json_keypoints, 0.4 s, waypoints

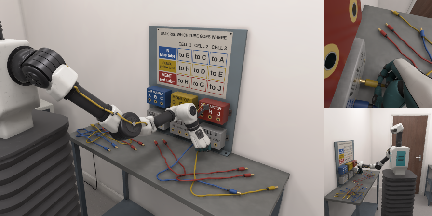R 494 -593 39, 48 12 -87, -46 -81 -37, 0, tips 16 36 106, 19 55 108, 7 45 63, -10 42 56, -22 42 51. Base. Camera -531 -795 636, 87 35 -36, 38 -92 1
{"arm": {"points": [435.7, -607.7, 142.6, 498.5, -585.1, 42.4, 489.3, -601.3, 35.0], "thumb": [16.1, 36.0, 105.9], "index": [19.4, 54.7, 107.9], "middle": [6.6, 44.6, 63.1], "ring": [-9.7, 42.4, 56.3], "little": [-21.8, 41.6, 51.1]}, "base": [0.0, 0.0, 0.000]}

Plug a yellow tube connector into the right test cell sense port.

{"arm": {"points": [428.6, -605.6, 142.7, 502.7, -588.8, 49.3, 493.8, -604.8, 41.5], "thumb": [18.1, 45.5, 101.8], "index": [20.5, 45.8, 102.9], "middle": [6.6, 44.5, 63.1], "ring": [-9.8, 42.6, 56.2], "little": [-21.4, 41.3, 51.4]}, "base": [0.1, 0.0, 0.000]}
